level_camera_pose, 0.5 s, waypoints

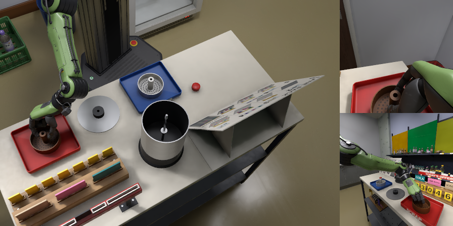R -329 1142 508, -6 89 -45, -99 0 12, 14, tips 16 27 124, 16 67 125, 7 45 63, -10 43 56. Base. Camera 2058, 8 88 47, 100 -9 0
R418785377494589455401500512014t500500500i500500500m500500500r500500500 B500500500

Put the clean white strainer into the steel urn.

R418784377493589455401500515021t499494501i499505501m500499510r500497510
